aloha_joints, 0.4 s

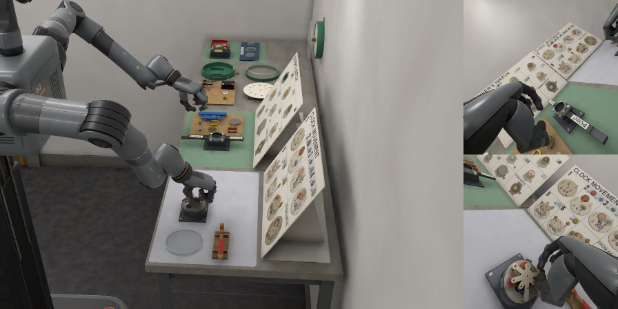R joints 93 39 -128 106 20 -37 118, 540 -9 49, -1 1 -100, 94 33 0, 0, tips 16 34 107, 25 54 109, 6 44 65, -13 41 57. L joints -31 90 -10 108 36 10 38, 489 451 114, 35 -13 -93, -87 31 -37, 9, tips 17 -28 107, 26 -64 109, 6 -43 74, -13 -40 66. Torso joints 760. Base. Camera 684 -1331 1092, -3 84 -55, 100 4 1
[-0.541, 1.574, -0.182, 1.881, 0.631, 0.171, 0.666, 0.10, 0.017, -0.028, 0.107, 0.026, -0.064, 0.109, 0.006, -0.043, 0.074, -0.013, -0.040, 0.066, 1.625, 0.684, -2.239, 1.850, 0.346, -0.639, 2.064, 0.00, 0.016, 0.034, 0.107, 0.025, 0.054, 0.109, 0.006, 0.044, 0.065, -0.013, 0.041, 0.057, 0.760, 0.000, 0.000, 0.000]

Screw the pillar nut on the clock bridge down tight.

[-0.552, 1.572, -0.168, 1.887, 0.630, 0.166, 0.664, 0.10, 0.017, -0.028, 0.107, 0.025, -0.064, 0.109, 0.006, -0.044, 0.074, -0.013, -0.040, 0.066, 1.570, 0.493, -2.047, 1.805, 0.882, -1.261, 2.468, 0.00, 0.019, 0.041, 0.104, 0.024, 0.046, 0.104, 0.006, 0.045, 0.064, -0.013, 0.042, 0.057, 0.760, 0.000, 0.000, 0.000]
